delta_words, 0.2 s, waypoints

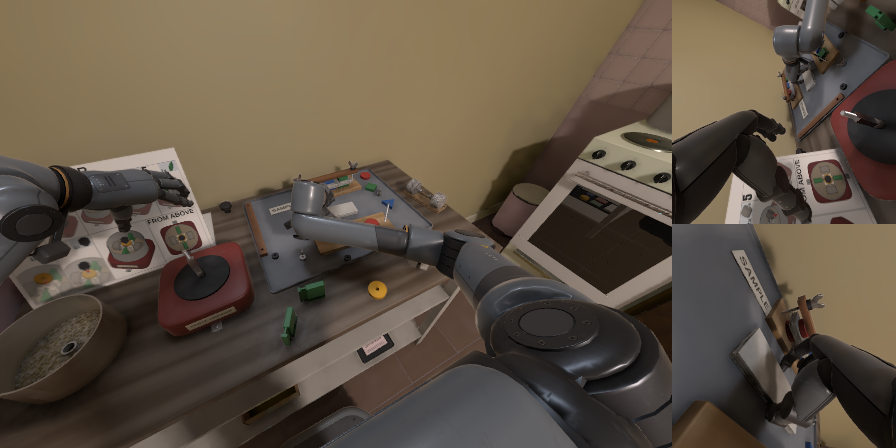R -20 486 558, 48 84 25, -34 -8 94, 32, tips 17 11 124, 26 76 125, 6 44 74, -13 40 65. L -371 313 353, -30 86 42, -73 8 -67, 96, tips 17 13 122, 29 -106 123, 6 -107 125, -18 -107 121. Base. Camera 509, 0 70 71, 100 0 0

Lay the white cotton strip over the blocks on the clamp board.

R right 3 up 16 near 3 tipnear 1 close 15t501512499i499490498m500500496r500500496 L right 0 ccw 1t500500500i500500500m500500500r500500500 B499500500
